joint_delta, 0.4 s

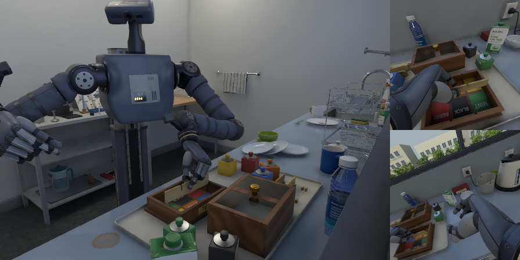R joints -3 61 25 107 98 -61 35, 500 -372 247, 17 80 -57, 98 -20 1, 18, tips 15 24 124, 15 70 125, 6 44 75, -10 40 66, -21 39 60. L joints 44 19 -66 114 9 -86 103, 512 -37 73, 19 -47 -86, -94 -35 -2, 0, tips 15 -39 124, 16 -53 126, 6 -45 63, -10 -42 56, -22 -42 51. Torso joints 664. Base. Camera 1123 -412 431, -81 53 -26, 54 84 0

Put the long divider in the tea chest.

R500500500500500500500501t500500500i499500500m500500500r500500500l500499500 L505490493489501485491500t501490497i502510496m500500500r500500500l501500500 B500500500
